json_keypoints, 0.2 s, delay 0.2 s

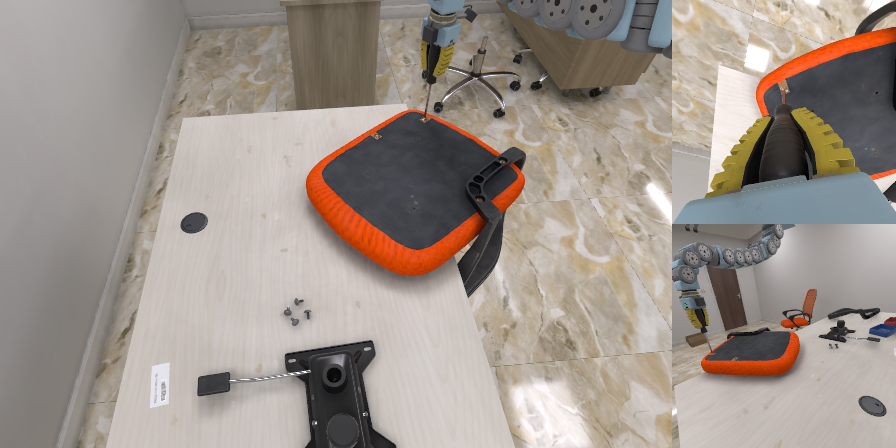R 797 -69 235, 0 0 -100, -97 -23 0, 17. Base. Camera -20 592 854, 57 -26 -78, -43 -90 -2
{"arm": {"points": [797.4, -69.0, 354.6, 815.2, -64.7, 234.5, 778.8, -73.3, 234.6]}, "base": [0.0, 0.0, 0.000]}

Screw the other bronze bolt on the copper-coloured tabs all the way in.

{"arm": {"points": [796.0, -69.6, 352.9, 805.9, -77.1, 233.0, 786.7, -62.3, 232.9]}, "base": [0.0, -0.1, 0.000]}
